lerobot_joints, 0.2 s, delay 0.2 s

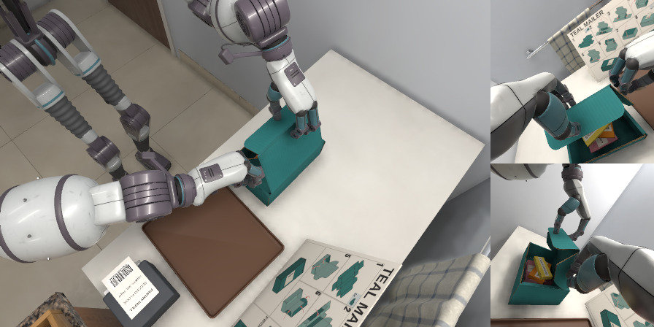R joints 66 44 -60 99 79 -29 -19, 752 -44 151, 26 38 -89, 51 73 46, 0, tips 21 49 153, 30 64 155, 6 64 154. L joints 57 22 -28 104 26 -92 23, 767 112 207, -1 1 -100, -98 19 1, 40, tips 21 -28 153, 30 -88 155, 6 -88 154. Torso joints 515. Base. Camera 915 -289 820, -25 37 -89, 83 55 0
{"right_j1.pos": 65.9, "right_j2.pos": 44.2, "right_j3.pos": -60.2, "right_j4.pos": 98.9, "right_j5.pos": 78.6, "right_j6.pos": -28.9, "right_j7.pos": -18.9, "right_grip.pos": 0, "right_thumb_x.pos": 21.1, "right_thumb_y.pos": 49.2, "right_thumb_z.pos": 153.1, "right_index_x.pos": 29.7, "right_index_y.pos": 64.3, "right_index_z.pos": 154.6, "right_middle_x.pos": 5.7, "right_middle_y.pos": 64.4, "right_middle_z.pos": 154.0, "left_j1.pos": 57.1, "left_j2.pos": 21.6, "left_j3.pos": -28.3, "left_j4.pos": 103.7, "left_j5.pos": 25.8, "left_j6.pos": -92.4, "left_j7.pos": 22.7, "left_grip.pos": 33, "left_thumb_x.pos": 21.5, "left_thumb_y.pos": -28.1, "left_thumb_z.pos": 153.2, "left_index_x.pos": 30.2, "left_index_y.pos": -88.3, "left_index_z.pos": 154.8, "left_middle_x.pos": 6.1, "left_middle_y.pos": -88.1, "left_middle_z.pos": 154.4, "t1.pos": 514.9, "forward.pos": 0.0, "left.pos": 0.0, "turn_left.pos": 0.0}

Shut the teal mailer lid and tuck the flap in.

{"right_j1.pos": 64.3, "right_j2.pos": 43.5, "right_j3.pos": -61.2, "right_j4.pos": 100.5, "right_j5.pos": 72.9, "right_j6.pos": -27.2, "right_j7.pos": -14.7, "right_grip.pos": 0, "right_thumb_x.pos": 21.1, "right_thumb_y.pos": 51.2, "right_thumb_z.pos": 152.1, "right_index_x.pos": 29.5, "right_index_y.pos": 61.6, "right_index_z.pos": 153.5, "right_middle_x.pos": 5.5, "right_middle_y.pos": 64.2, "right_middle_z.pos": 154.0, "left_j1.pos": 48.3, "left_j2.pos": 24.4, "left_j3.pos": -27.6, "left_j4.pos": 110.6, "left_j5.pos": 19.1, "left_j6.pos": -79.8, "left_j7.pos": 24.4, "left_grip.pos": 34, "left_thumb_x.pos": 21.8, "left_thumb_y.pos": -26.9, "left_thumb_z.pos": 153.4, "left_index_x.pos": 30.2, "left_index_y.pos": -87.1, "left_index_z.pos": 154.8, "left_middle_x.pos": 6.1, "left_middle_y.pos": -87.3, "left_middle_z.pos": 154.2, "t1.pos": 514.5, "forward.pos": 0.1, "left.pos": 0.0, "turn_left.pos": 0.0}
